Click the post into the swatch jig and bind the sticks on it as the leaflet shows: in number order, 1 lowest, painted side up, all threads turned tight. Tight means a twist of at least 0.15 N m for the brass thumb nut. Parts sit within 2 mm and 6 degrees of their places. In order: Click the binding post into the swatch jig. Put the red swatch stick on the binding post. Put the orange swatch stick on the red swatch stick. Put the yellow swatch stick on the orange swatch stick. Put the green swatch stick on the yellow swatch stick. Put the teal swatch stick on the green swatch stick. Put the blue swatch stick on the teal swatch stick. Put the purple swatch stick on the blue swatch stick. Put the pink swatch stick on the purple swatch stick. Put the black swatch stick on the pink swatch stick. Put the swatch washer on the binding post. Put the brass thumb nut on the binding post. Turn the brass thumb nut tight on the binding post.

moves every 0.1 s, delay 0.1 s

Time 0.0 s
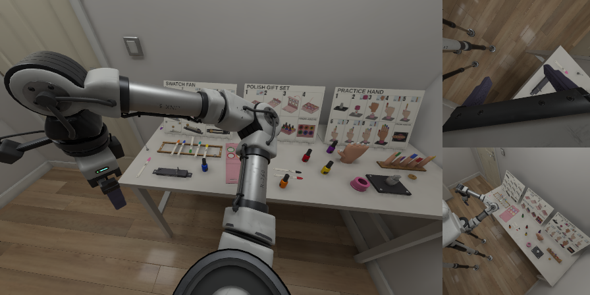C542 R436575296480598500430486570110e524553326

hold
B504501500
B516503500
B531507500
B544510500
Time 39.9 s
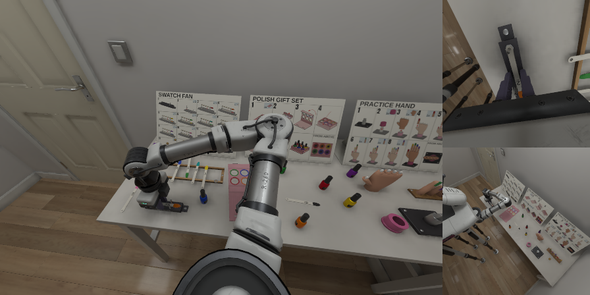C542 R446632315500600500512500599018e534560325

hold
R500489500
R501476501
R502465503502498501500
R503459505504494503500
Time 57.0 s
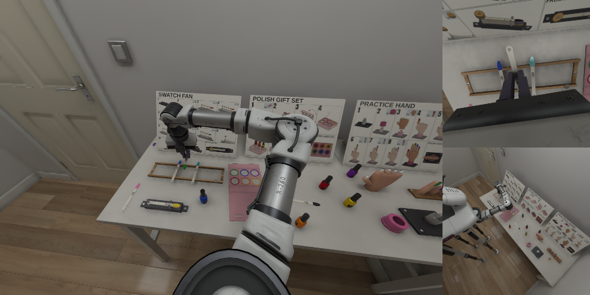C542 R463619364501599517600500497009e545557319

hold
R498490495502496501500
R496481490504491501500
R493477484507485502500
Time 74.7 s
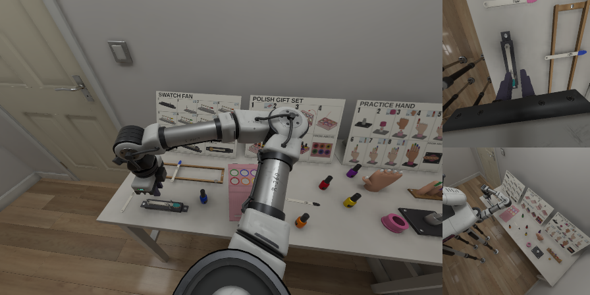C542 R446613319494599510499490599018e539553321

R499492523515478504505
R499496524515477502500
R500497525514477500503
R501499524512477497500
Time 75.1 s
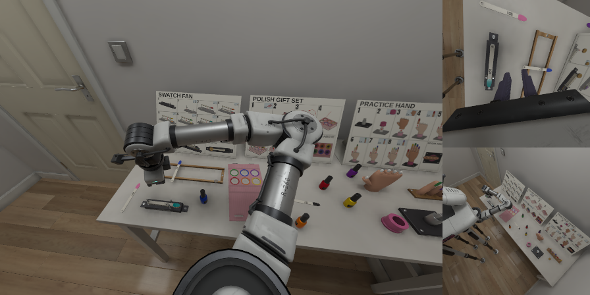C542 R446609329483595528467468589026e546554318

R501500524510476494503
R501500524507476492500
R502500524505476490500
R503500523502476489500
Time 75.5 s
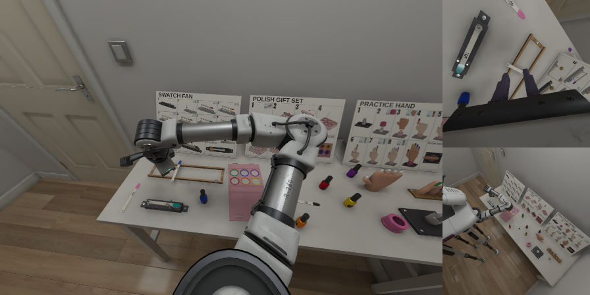C542 R447609340481592533435463566029e548556317

R503501521498476488500e492504506
R503502519494477487500
R503504518491478487500
R503507516489478488500
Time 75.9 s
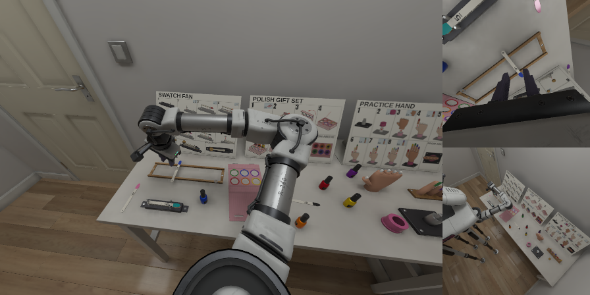C542 R449610349488597522411480540029e545557319

R503511514488480490500
R503518511489484492500
R502523508492489494500
R501522504495494497500
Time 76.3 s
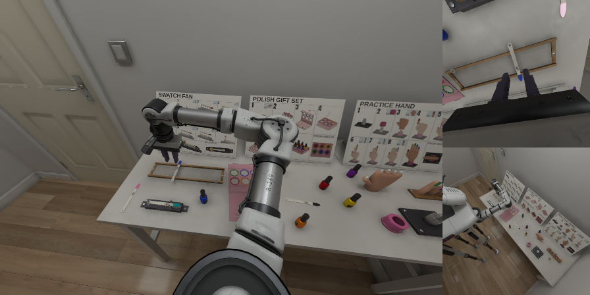C542 R450616354498600503401498516029e537560324

R500518501
R500511500
R500504500
hold
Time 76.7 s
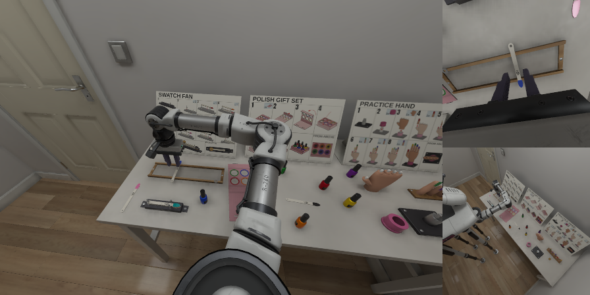C542 R450623355500600500401500513029e535565326

hold
R500510501500500500493
R500519500500500500490
R500523500
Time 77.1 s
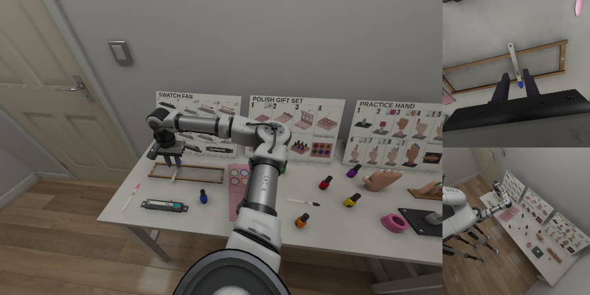C542 R450626355500600500401500513029e535565326

R500522500
R500516500
R500509500
R501504500
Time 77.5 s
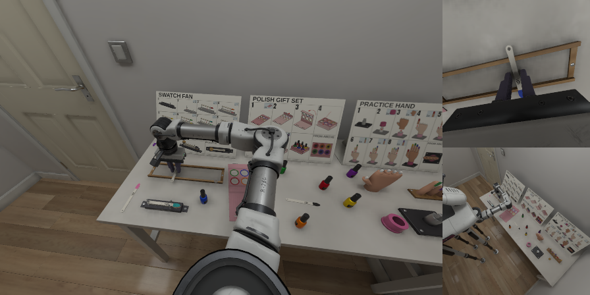C542 R450634355500600500401500513019e535570327

hold
R500500500
R500500500500500500481
hold
hold
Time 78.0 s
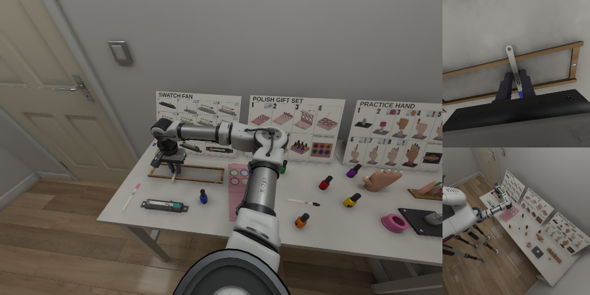C542 R450635355500600500401500513019e535570327

hold
R500499500
R500496500
R500492500
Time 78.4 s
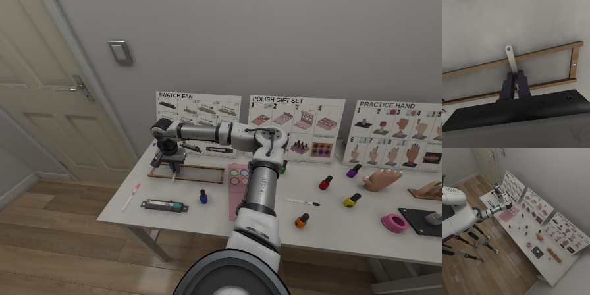C542 R450634355500600500401500513009e535570327

R500484500
R500476500
R499472500
R500474500
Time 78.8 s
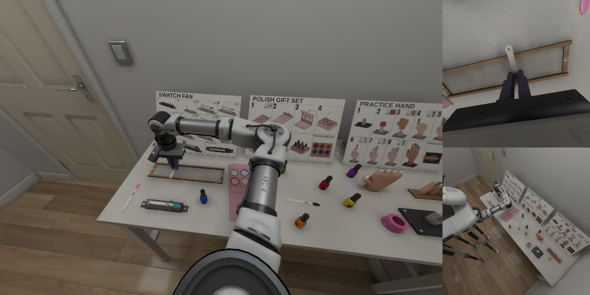C542 R450626355500600500401500513009e535567326

R500483500
R500492500
R500497500
hold
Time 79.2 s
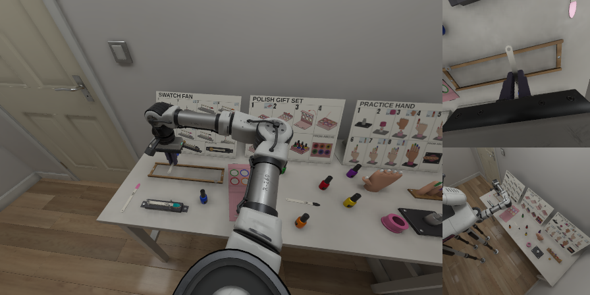C542 R450620355500600500401500513009e535563325

hold
R499492497503503501500
R498483494507508504500
R498480490510513507500
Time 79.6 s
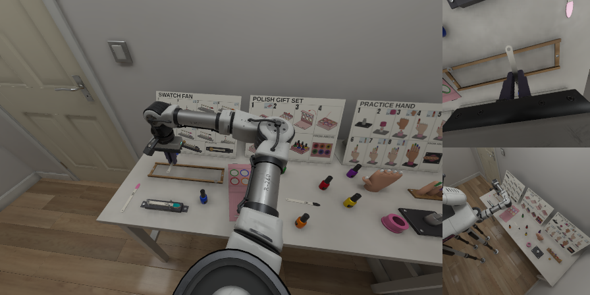C542 R450617354498600503401498516009e536562325

R497482488511517509500
R496487486511519510500
R496492484511521511500
R497496482508522513500e516499491
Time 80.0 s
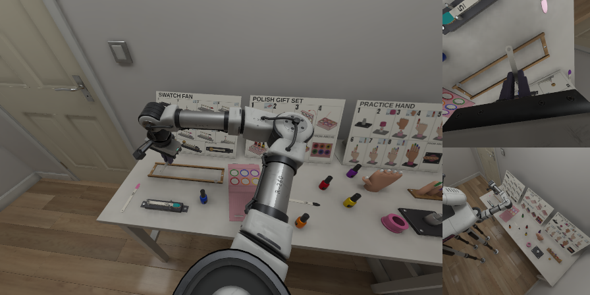C542 R448610349489597522410480539009e543556320

R498498480505522513500e513502493
R498499479501523512500
R497499478498524511500
R498500477494524509500
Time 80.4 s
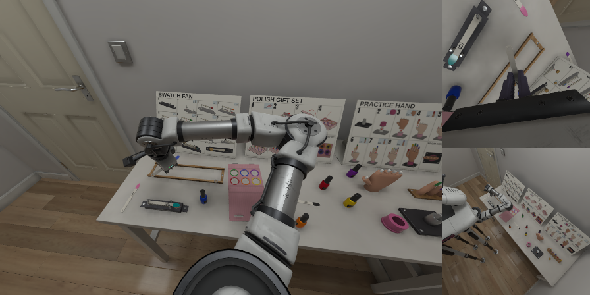C542 R447609340481592533434463565009e548556317

R499501476492524508500
R499501476490524505500
R499501476488523503500
R499503476486522500500
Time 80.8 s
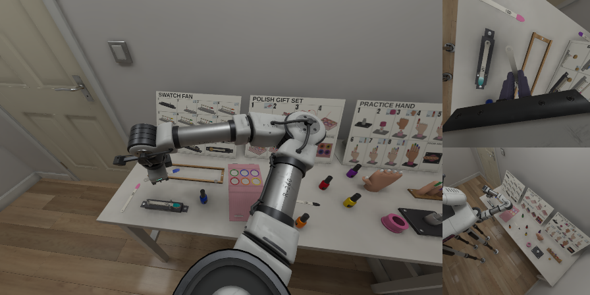C542 R446609330482594528466467588009e547554317

R500505477485522498500
R500509477485522495500
R501513479485520494500
R501520482488516494500
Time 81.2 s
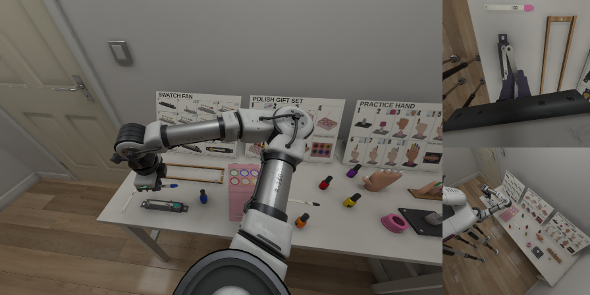C542 R446613319493599511497489599009e541552320

R501525487492512495500
R500523493495507497500
R500518497
R500510499
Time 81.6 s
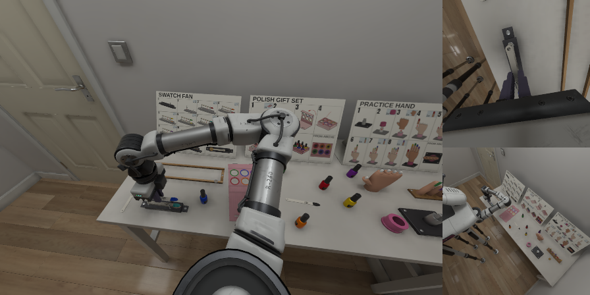C542 R446622315500600500512500599009e535555323

R500504500500500500500
hold
hold
hold
R500502500
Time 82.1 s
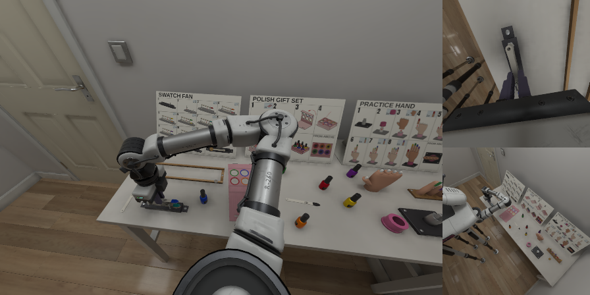C542 R446624315500600500512500599009e535556324

R501505500
R501506500
R501505500
R500505500
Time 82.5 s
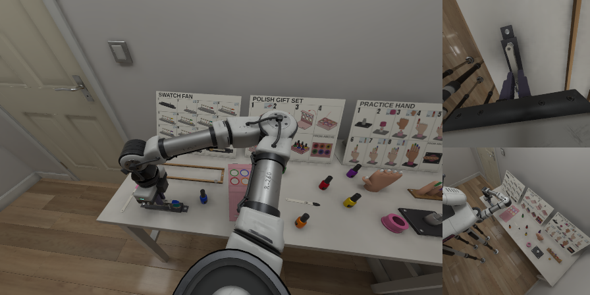C542 R447626315500600500512500599009e535557324

R500505500
hold
hold
hold
R500502500
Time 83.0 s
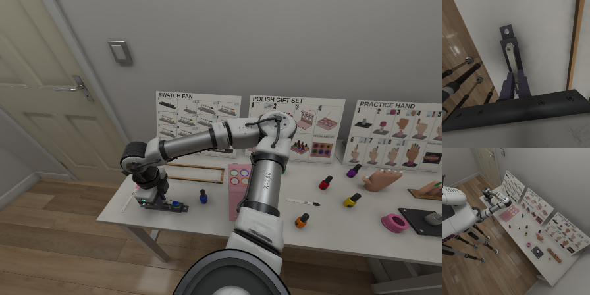C542 R447628315500600500512500599009e535558324

R500505500
R500505500
hold
R500502500
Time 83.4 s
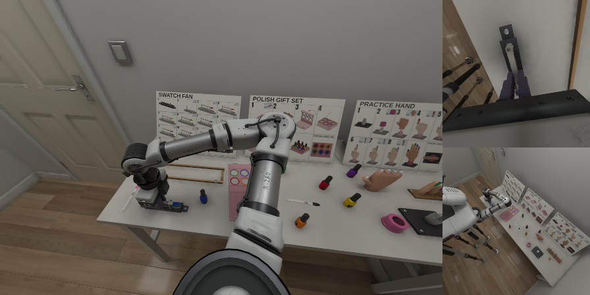C542 R447629315500600500512500599009e535558324

hold
R500503501
hold
R500503500
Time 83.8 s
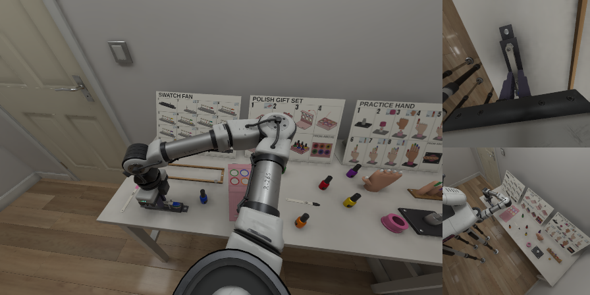C542 R446629315499600500512500599009e535559324

R500503499
R500503499
R500503499
R501502501
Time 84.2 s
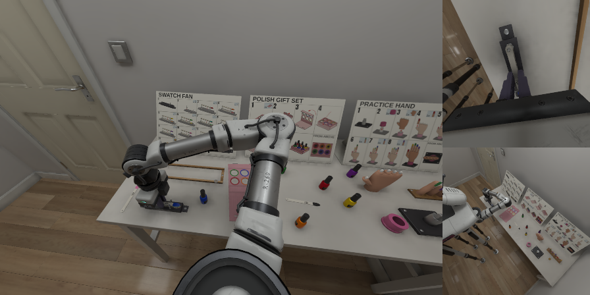C542 R446630314500600500513500599009e535559325

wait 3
R500503500
hold
hold
R501499500
R501497500
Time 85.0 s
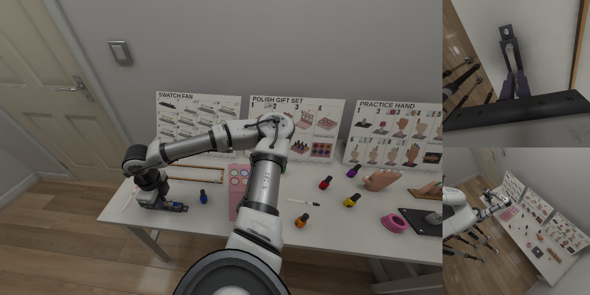C542 R446630315500600500512500599009e535559325

R501497501
hold
R500500500
hold
R499501500
hold
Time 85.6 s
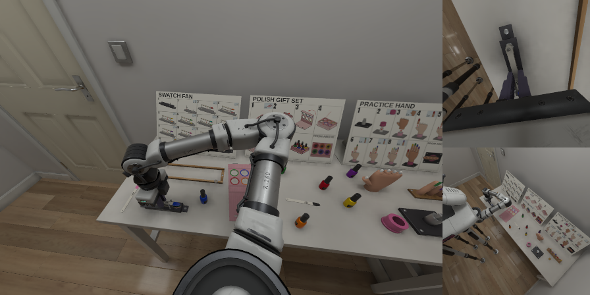C542 R447629315500600500512500599009e535558324

R500502500
R501501499
R501501499
R500501499
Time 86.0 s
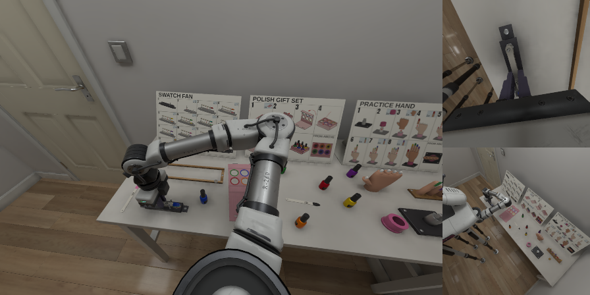C542 R447630314500600500512500599009e535559325

R500501500
R501502502
hold
R500502500
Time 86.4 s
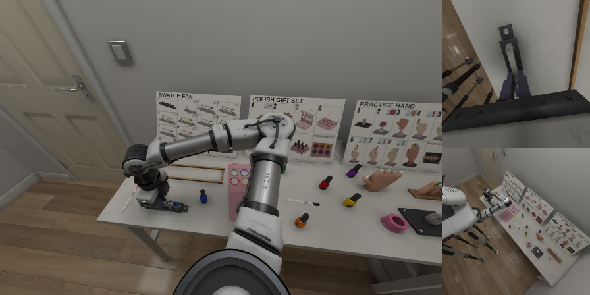C542 R447630315500600500512500599009e535559325

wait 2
R500499500
R500496500
hold
R501499501
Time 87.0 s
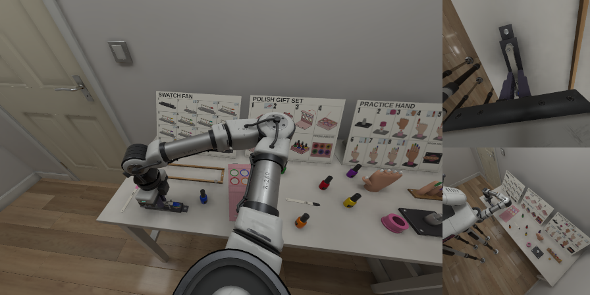C542 R447629315500600500512500599009e535558324

R500501500
R499501499
R499501499
R500501500
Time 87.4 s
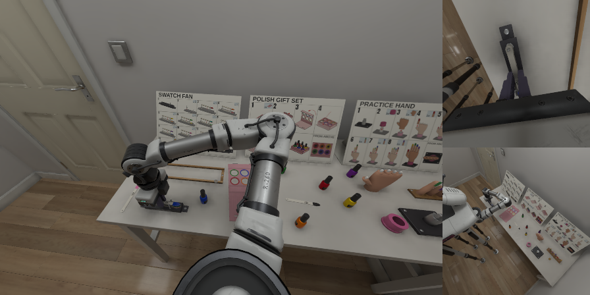C542 R446629314500600500512500599009e535558325

R501502501
R502502500
hold
R500503499
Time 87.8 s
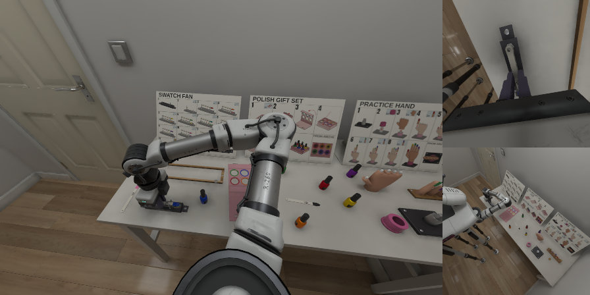C542 R446629315499600500512500599009e535559324

R500503500
R500503502
R500503501
R500503500
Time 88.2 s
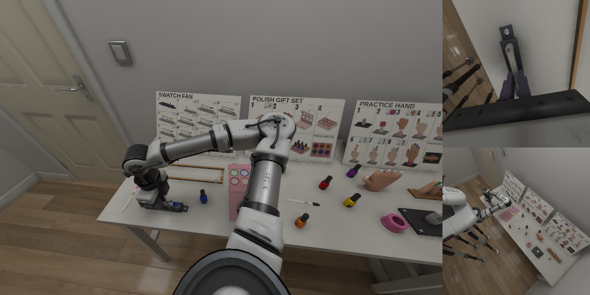C542 R446630315499600500512500599009e535559325

hold
hold
R500502499500500500510
R500502499500500500509
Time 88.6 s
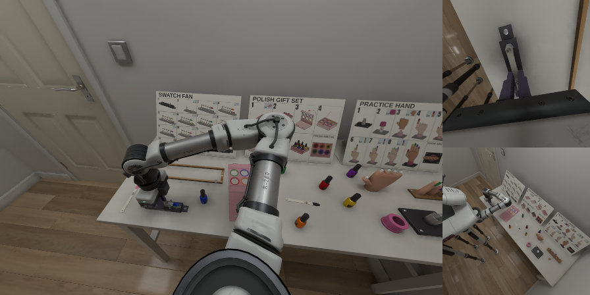C542 R446630315500600500512500599009e535559325

hold
R500502500
hold
hold
